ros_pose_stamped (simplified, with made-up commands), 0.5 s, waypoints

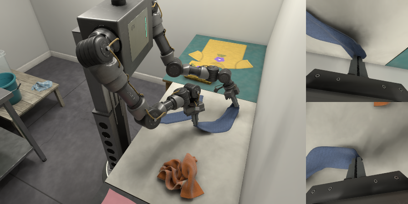R 431 30 862, 23 -20 -95, -77 -63 -6, 3. L 646 260 863, 51 -16 -85, 25 97 -4, 3. Base. Camera 497 -824 1772, -27 70 -67, 94 33 -3
right_pose: {position: {x: 0.4305, y: 0.0304, z: 0.8616}, orientation: {x: 0.891, y: -0.427, z: 0.150, w: 0.040}}
right_gripper: {position: 0.0035}
left_pose: {position: {x: 0.6457, y: 0.2595, z: 0.8625}, orientation: {x: 0.114, y: 0.954, z: -0.054, w: 0.272}}
left_gripper: {position: 0.0028}
base: {forward: 0.0000, left: 0.0000, turn_left: 0.000}

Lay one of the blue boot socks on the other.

right_pose: {position: {x: 0.2917, y: 0.0371, z: 0.8716}, orientation: {x: 0.931, y: -0.329, z: 0.154, w: 0.025}}
right_gripper: {position: 0.0053}
left_pose: {position: {x: 0.4518, y: 0.2950, z: 0.8713}, orientation: {x: 0.026, y: 0.988, z: 0.036, w: 0.149}}
left_gripper: {position: 0.0000}
